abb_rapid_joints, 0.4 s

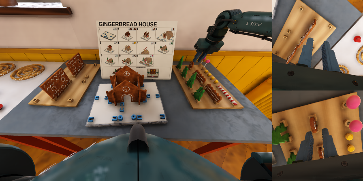R joints 115 40 -124 60 -68 72 13, 627 -362 86, 25 0 -97, 2 -100 0, 19. L joints 167 61 -134 94 123 -115 46, 348 391 291, 2 0 -100, -34 94 0, 19. Torso joints 250. Base. Head 1 47. Camera 109 1 358, 69 1 -73, 1 -100 0
T_ROB_R: MoveAbsJ [115.2,39.7,-123.7,59.8,-68.4,71.9,12.8], vmax, fine, tool0;
T_ROB_R: g_MoveTo 18.8;
T_ROB_L: MoveAbsJ [167.0,61.3,-133.6,93.6,122.8,-115.0,46.4], vmax, fine, tool0;
T_ROB_L: g_MoveTo 18.9;
Set_torso [249.6];
Set_base [0.0,0.0,0.0];
Set_head [0.8,46.7];

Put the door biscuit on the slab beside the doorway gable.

T_ROB_R: MoveAbsJ [113.1,38.4,-123.0,57.7,-67.8,71.0,11.8], vmax, fine, tool0;
T_ROB_L: MoveAbsJ [167.0,61.1,-133.6,93.6,122.7,-115.0,46.4], vmax, fine, tool0;
Set_head [0.9,46.6];
